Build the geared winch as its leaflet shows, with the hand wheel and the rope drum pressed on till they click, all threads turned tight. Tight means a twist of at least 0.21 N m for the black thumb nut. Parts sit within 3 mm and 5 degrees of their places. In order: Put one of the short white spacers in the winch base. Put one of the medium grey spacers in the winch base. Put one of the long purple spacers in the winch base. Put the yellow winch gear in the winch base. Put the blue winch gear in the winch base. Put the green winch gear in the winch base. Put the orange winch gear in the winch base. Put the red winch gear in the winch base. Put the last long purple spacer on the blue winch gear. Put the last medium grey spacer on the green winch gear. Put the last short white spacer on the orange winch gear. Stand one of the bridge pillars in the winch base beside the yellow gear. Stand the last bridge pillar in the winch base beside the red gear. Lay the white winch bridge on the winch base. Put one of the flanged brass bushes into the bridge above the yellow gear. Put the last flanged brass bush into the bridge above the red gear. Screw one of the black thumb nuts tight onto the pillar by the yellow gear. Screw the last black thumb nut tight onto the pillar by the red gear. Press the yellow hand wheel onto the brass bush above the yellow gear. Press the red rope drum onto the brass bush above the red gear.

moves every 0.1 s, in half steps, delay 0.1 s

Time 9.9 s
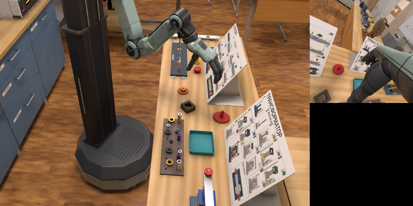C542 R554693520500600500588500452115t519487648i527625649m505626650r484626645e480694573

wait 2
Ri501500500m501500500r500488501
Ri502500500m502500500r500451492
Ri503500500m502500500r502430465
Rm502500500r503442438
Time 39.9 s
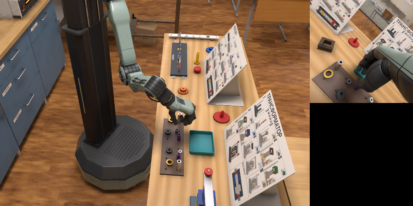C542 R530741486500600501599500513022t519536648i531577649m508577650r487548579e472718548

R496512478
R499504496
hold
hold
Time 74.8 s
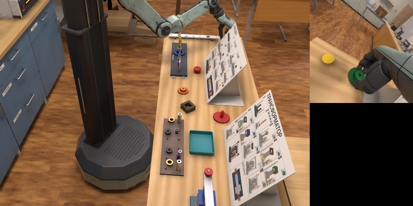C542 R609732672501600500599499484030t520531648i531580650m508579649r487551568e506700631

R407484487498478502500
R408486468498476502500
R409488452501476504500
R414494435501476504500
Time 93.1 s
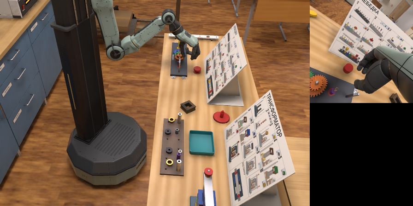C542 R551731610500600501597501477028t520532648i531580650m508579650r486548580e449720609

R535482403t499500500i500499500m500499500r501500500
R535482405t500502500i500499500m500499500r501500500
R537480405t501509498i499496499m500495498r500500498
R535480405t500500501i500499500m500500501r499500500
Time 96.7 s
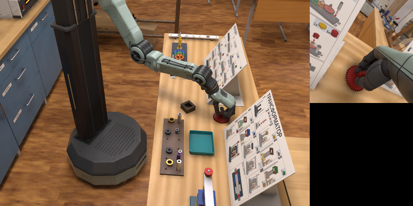C542 R585756521500600500597500477010t519540649i531568650m508569650r486548579e485701573

Rt500503499i499498499m500498499
Rt501509498i499498498m500497498r500500498
Rt502515496i498496498m499495497r500500496
R498494500t502515496i499494498m499494497
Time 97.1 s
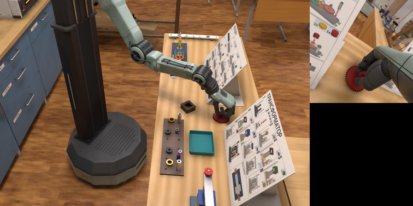C542 R585756521500600500597500477008t520541648i531568650m508568650r486548577e485701573

R492466501i498492498m499493497r500500496
R485434505t501513496m500493497r500500497
R472416517i498492497r500501497
R458414531r500501497
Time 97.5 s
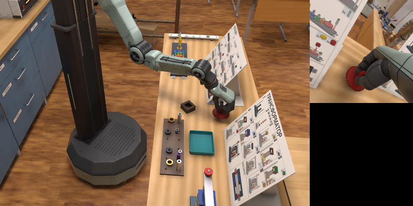C542 R583746522500600500597500476007t520542648i531567651m508568650r486548573e484702574

R449424547
R445436562r500501497
R443452574
R445464582
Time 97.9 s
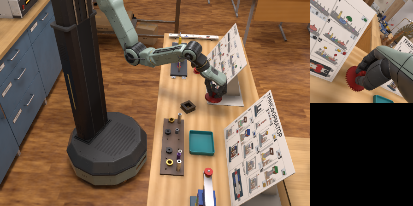C542 R572730533501600499597499476007t520542648i531567650m508568650r486550570e477707579

R448474590r500501498
R452480593
R457484596
R459486598
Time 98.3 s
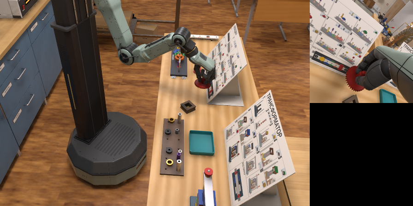C542 R559724555501600499597499476007t520542648i531567650m508568650r486551568e466715592

R462488600
R464488601
R468486601
R470486602
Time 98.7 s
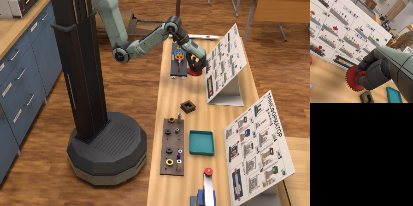C542 R552722574501600499597499476007t520542648i531567650m508568650r486551568e459718599

R470488602
R472488604
R474490604
R474496604
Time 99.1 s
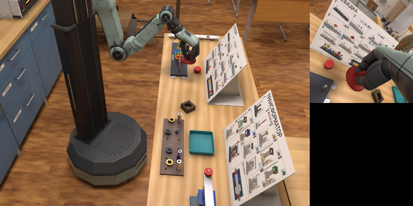C542 R545718600500600499597499476007t520542648i531567650m508568650r486551568e452720607

R474504604
R476518599
R478538589
R482558574
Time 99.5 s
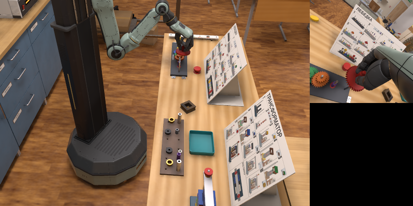C542 R540723621500600499597500476007t520542648i531567650m508568650r486551568e445721611

R489564546
R495558521
R497536507
hold
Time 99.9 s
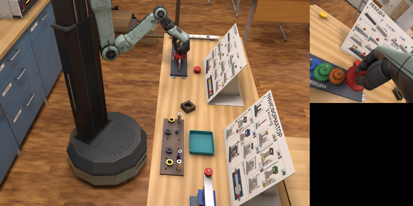C542 R538734628500600499597500476007t520542648i531567650m508568650r486551568e438721610

hold
hold
hold
R502502500
R502506502
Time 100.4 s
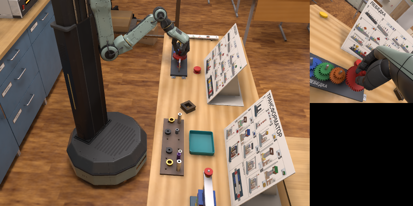C542 R538734628500600500597500477007t520542648i531567650m508568650r486551568e437721609

R502508502
R500510500
R500510500t500513496m500494498r500501500
R500510500
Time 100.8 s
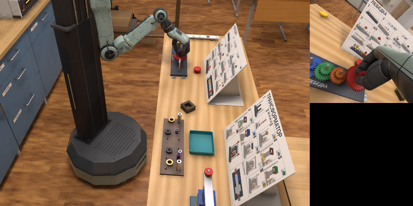C542 R539736628500600500597500477007t520542648i531567650m508568650r486551568e437721609

R500510500
R500510500
R500506500
hold
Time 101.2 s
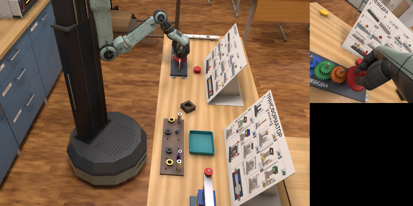C542 R539739628500600500597500477007t518542648i531567650m508568650r486552567e435721609

hold
R500508500
R500514498
R500512498500508500500
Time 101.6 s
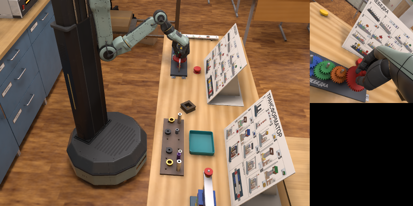C542 R539740628500600500597500477007t518542648i531567650m508568650r486552567e434721608

R500506500500514498500
R500504500500518498500
R500502500500518500500
R502502500500518500500
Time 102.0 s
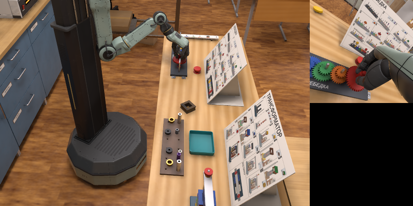C542 R538741628501600500594499466007t518542648i531567650m508568650r486552567e435721609

R502502500500518500500
R500502500500516502500
R500502500500514502500t503513496m499493497
R502506500
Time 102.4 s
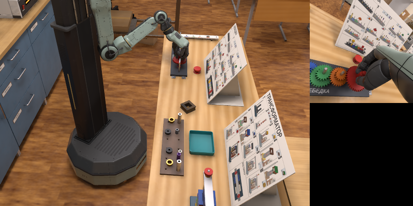C542 R538742628500600500590500455007t518542648i531567650m508568650r486552567e437721609

R500510500
hold
hold
hold
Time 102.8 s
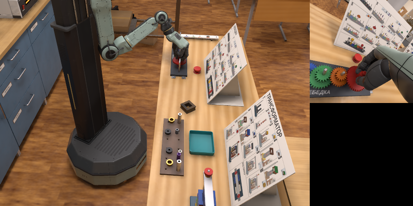C542 R539743628500600500588500453007t518542648i531566650m508568650r486552567e437721609

R502502500t502507498i499497499m500496498
R502504500t500501500i500500501m500499500
Rt500499500i500501500m500501500
Rm500501500
Ri500501500m500501500
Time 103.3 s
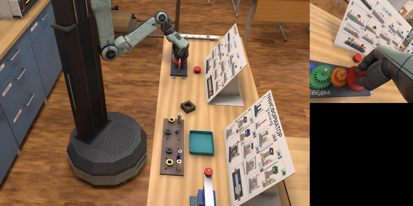C542 R539743628500600500588500453009t518540649i531567651m508569651r486552567e437721609

Rt501500500i500502500m500502500
Rt501496500i500506500m500506500r500500501
Rt501493500i500511500m500508500r500498505
Rt501494500i500507500r500499506
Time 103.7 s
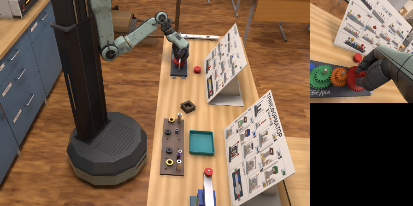C542 R539744628500600500588500453013t518538649i531570650m508572650r486552568e437721609

Rt501499500m500502500r500499506
R498486498t501502500r500499506
R498454498r500498505
R500432488t500501500r500498504
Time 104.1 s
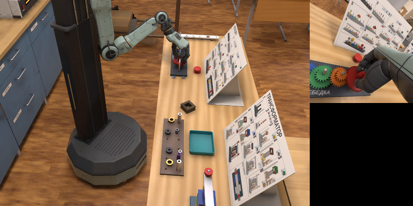C542 R539742628500600500588500453024t519534649i531577650m508577650r486550576e437721609

R499430458
R496442428500498500500
R493464408500496500500
R492484400
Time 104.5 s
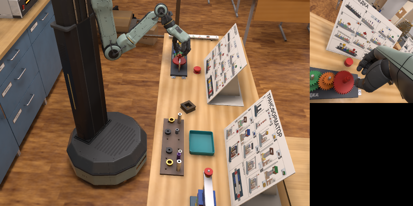C542 R538727617500600501589500454023t519535649i531577650m508577650r486548579e441721610

R494496400498498500500
R494502402498498500500
R494506402498498500500
R494508400498498500500
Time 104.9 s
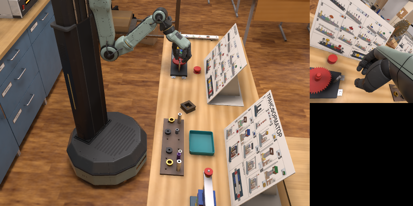C542 R537726597500600501590501455023t519535649i531577650m508577650r486548579e439721609

R494508400498498500500
R493508398498498498500
R493510396498498498500
R493510398498498500500
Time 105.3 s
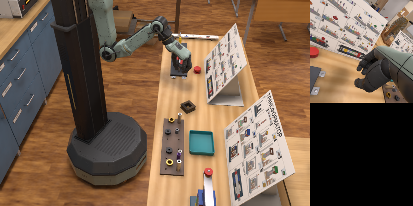C542 R535728572500600501591500458023t519535649i531577650m508577650r486548579e442721606

R493510398498498500500
R493508398498498500500
R493510396498498500500
R493510396498498500500
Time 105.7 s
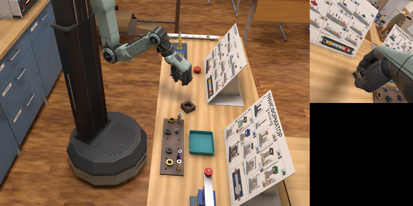C542 R534731549500600501592501460023t519535649i531577650m508577650r486548579e448720598

R493508398498498498500
R493508398498498498500
R493508398498498500500
R495508397498498500500
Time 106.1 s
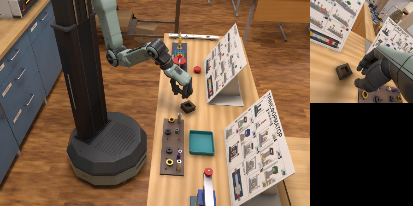C542 R532733526500600501592500462023t519535649i531577650m508577650r486548579e454717587

R493508398498498500500
R493508398498498500500
R493508398498498500500
R493508398498498498500
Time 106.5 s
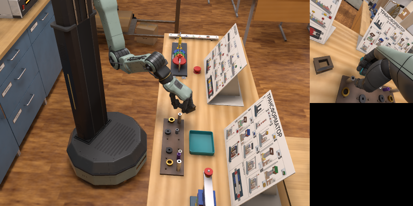C542 R531735503500600501593501464023t519535649i531577650m508577650r486548579e458712572

R493508398498498498500
R493510398498496500500
R493510396
R493510398498498498500
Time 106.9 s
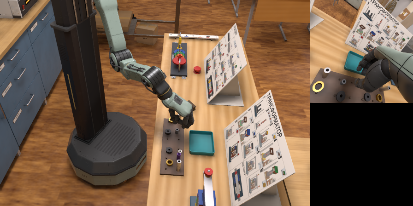C542 R529737480500600501594501467023t519535649i531577650m508577650r486548579e462702556

R495512408498498498500
R496514415
R496518428498498500500
R497522444
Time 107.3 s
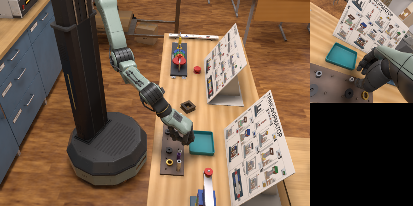C542 R528740461500600501595500468023t519535649i531577650m508577650r486548579e463693544

R499516468
hold
hold
R503500504
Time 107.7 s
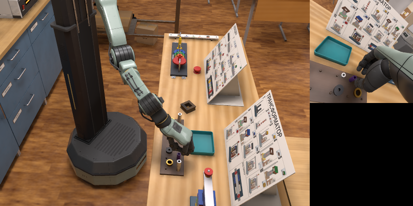C542 R527743453500600501595500468023t519535649i531577650m508577650r486548579e464686537

hold
R502502500
R502502500
hold
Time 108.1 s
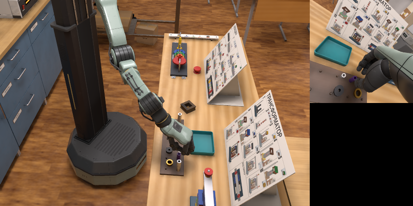C542 R528743453500600500595500468023t519535649i531577650m508577650r486548579e464686537

hold
R500512502
R498524502
R498532502
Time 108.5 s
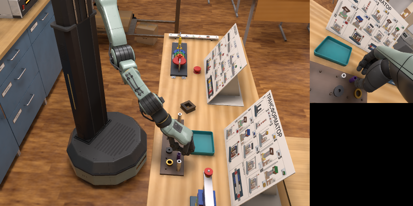C542 R528744453500600500595500468023t519535649i531577650m508577650r486548579e465686537

R498532500t500502500i500498500m500497499
R500528500t500505500i500494500m500494499
R500520500
Rt500505500i500494500m500495500
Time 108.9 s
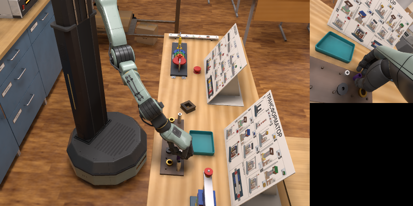C542 R527751453500600500595500468016t519538649i531573650m508573650r486548579e465686537

R500502500t500504500i500494500m500496500
Rt500504500i500494500m500496500
Rt500499500m500495500
Rt500502499m501500500
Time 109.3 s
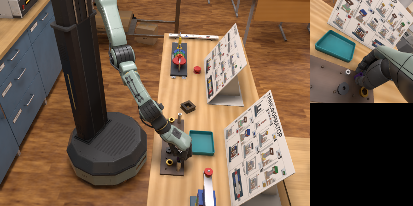C542 R527752453500600500595500468007t519541649i531567651m508568650r486548579e465686537

Rt501508498i499497499m500499499r500500499
Rt501514496i499495498m500498498r500500496
Rt502514495i499494497m499495497
Rt502512496i498493497r500500496
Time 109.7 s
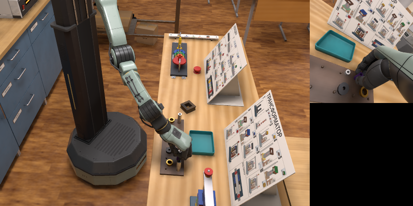C542 R527752453500600500595500468005t519543648i531567651m508568650r486548577e465686537

Rt502512496i498492497m499493497r500500497
R500498500t502512497m500494498r500501497
Rr500501497
R498498500
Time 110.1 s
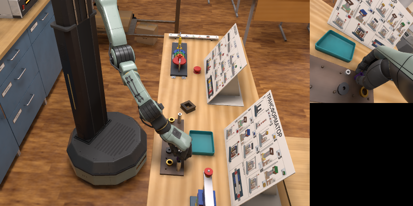C542 R527752453500600500595500468004t519543648i531566650m508567649r486549573e465686537

Rr500501497
Rt502510497i498494498m500495498r500501497
R500500500t502509497m500496498r500501497
R500480502i499494498r500501498
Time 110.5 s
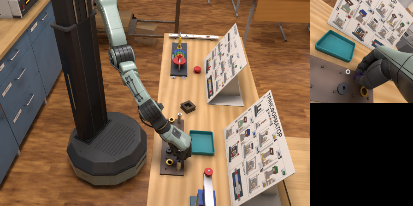C542 R527752453500600500595500468005t519543648i531567650m508568650r486550569e464686537

R501446508500498500500t502509498r500502499
R502430522500496500500
R503432542500494500500t502511497i498493498m499495498
R505440558500494500500t502512496
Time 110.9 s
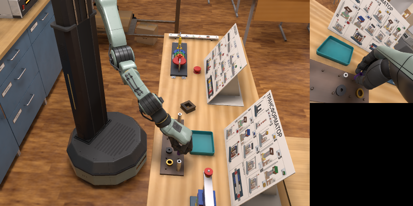C542 R527740457500600499595500470005t519543649i531566650m508567649r486552567e464691541

R506452574502492500500t502513496m499494498
R507462590502490502500i498492497
R506474600502490502500m500494497
R507484606502490500500
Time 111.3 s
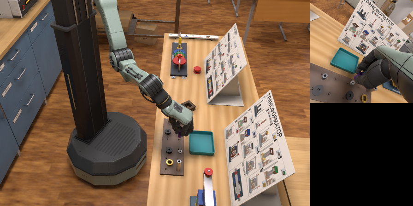C542 R529730474500600498597499476004t519544649i531567651m508567650r486552568e462700553

R510490608502490500500
R508494608502490502500
R508496608504488501500
R510496608504488501500
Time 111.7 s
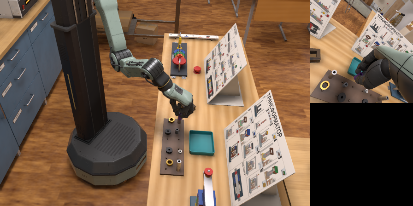C542 R530728498500600498599499483004t520543649i531566650m508567649r486552568e460709567

R507496606502490502500
R508496608502490500500
R508496610502490500500
R508496608502490502500
